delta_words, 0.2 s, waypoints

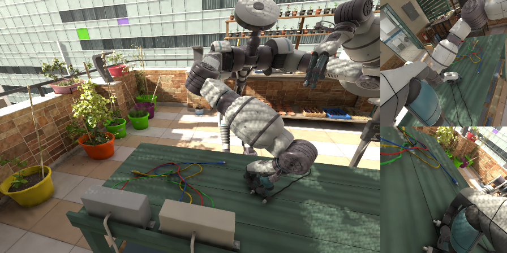R 243 567 496, 3 100 -6, -48 7 87, 0, tips 24 45 132, 27 70 135, 9 55 82. L 489 176 690, 1 100 1, 76 -1 64, 119, tips 22 14 152, 30 -130 154, 6 -130 154. Base. Camera 568, -2 47 88, 100 4 0

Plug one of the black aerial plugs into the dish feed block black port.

R left 1 up 12 near 1 tipaway 0t504523486i505477484m500500498 L right 0 B500500500
